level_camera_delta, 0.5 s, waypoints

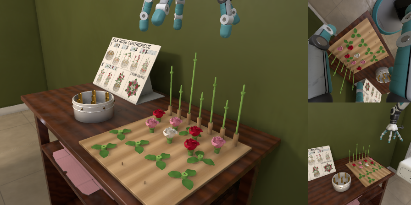R 64 26 469, 0 100 0, -67 0 74, 154, tips 0 -85 147, 113 -37 129, 50 69 147, -50 69 147, -113 -37 129. Base. Camera 418, 1 37 93, 100 -3 0

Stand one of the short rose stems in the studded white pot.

R505505513502495500465t500514500i500500500m488483500r512483500l500500500 B500500500
